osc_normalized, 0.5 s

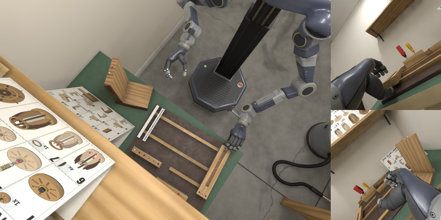R 491 -209 1144, 72 65 -24, 67 -75 0, 53, tips 15 13 124, 21 80 125, 4 81 126, -13 80 122, -27 83 109. L 613 201 902, 86 0 -50, -50 0 -86, 44, tips 15 -17 124, 21 -77 125, 4 -77 125, -12 -77 122, -28 -80 109. Base. Camera 870 -47 2103, -20 -12 -97, -52 86 0

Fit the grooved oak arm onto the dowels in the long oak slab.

[0.000, 0.000, 0.000, 0.000, 0.000, 0.000, -0.10, 0.000, 0.000, 0.000, 0.000, 0.000, 0.000, 0.000, 0.000, 0.000, 0.000, 0.000, 0.000, 0.000, 0.000, 0.000, 0.165, -0.002, -0.043, 0.000, 0.000, 0.000, 0.07, 0.000, 0.000, 0.000, 0.000, 0.000, 0.000, 0.000, 0.000, 0.000, 0.000, 0.000, 0.000, 0.000, 0.000, 0.000, 0.000, 0.000, 0.000]
